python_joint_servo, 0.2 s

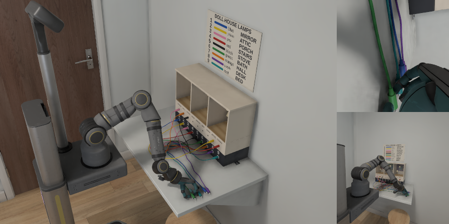R joints -1 61 -47 120 -24 -48 6, 397 -333 1, 4 -59 -81, 100 0 4, 8, tips 14 25 90, 15 55 92, 6 37 62. Torso joints 558. Base. Camera -234 -1272 1189, 40 74 -54, 88 -47 0
arm.servo_j([-0.010, 1.061, -0.826, 2.100, -0.416, -0.833, 0.098])
arm.gripper.move(0.008)
arm.move_thumb(0.014, 0.025, 0.090)
arm.move_index(0.015, 0.055, 0.092)
arm.move_middle(0.006, 0.037, 0.062)
torso.move(0.558)
base.move(0.000, 0.000, 0.000)

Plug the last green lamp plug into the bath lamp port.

arm.servo_j([-0.016, 1.055, -0.830, 2.091, -0.447, -0.788, 0.106])
arm.gripper.move(0.009)
arm.move_index(0.015, 0.054, 0.092)
